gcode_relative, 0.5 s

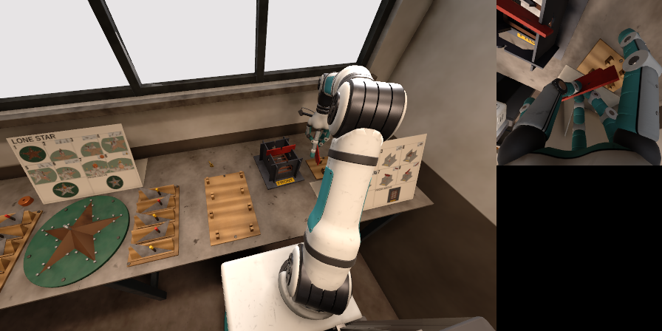R 546 -272 182, -18 1 -98, -34 -94 6, 0, tips 0 -6 146, 89 -29 145, 6 7 148, -5 7 148, -90 -29 145. Base. Camera 18 167 750, 63 -15 -76, -23 -97 0

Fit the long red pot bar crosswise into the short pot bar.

G91 G1 X21.8 Y61.1 Z17.7 A-0.6 B1.3 C18.7 S15.9
